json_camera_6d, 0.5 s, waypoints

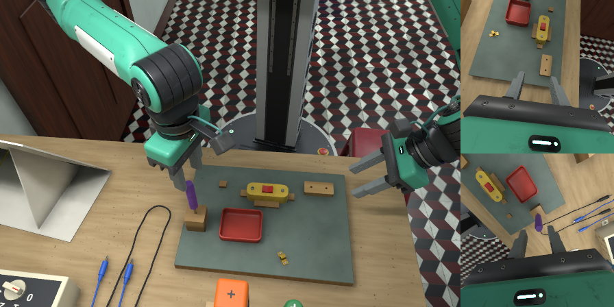R -73 35 640, 5 63 77, -49 69 -54, 40. L 250 52 723, -62 44 65, 12 -76 63, 48. Camera 700, -4 -64 -77
{"right": {"position": [-0.073, 0.035, 0.640], "rotation": [0.871, 0.353, -0.341, -0.488, 0.688, -0.537], "gripper": 0.040}, "left": {"position": [0.250, 0.052, 0.723], "rotation": [-0.771, -0.475, -0.424, 0.123, -0.765, 0.632], "gripper": 0.048}}

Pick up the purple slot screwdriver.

{"right": {"position": [-0.072, 0.075, 0.687], "rotation": [0.876, 0.351, -0.331, -0.480, 0.697, -0.533], "gripper": 0.026}, "left": {"position": [0.250, 0.052, 0.723], "rotation": [-0.772, -0.474, -0.424, 0.123, -0.765, 0.632], "gripper": 0.048}}
